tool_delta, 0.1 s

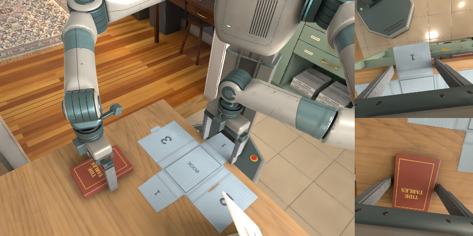R -193 655 406, 0 100 0, 62 0 -78, 128. L 169 657 504, 0 100 0, 64 0 -77, 116. Base. Camera 669, 4 72 69, 100 -5 0

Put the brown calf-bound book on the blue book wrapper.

R500500500 L500500502501500500501 B500500500
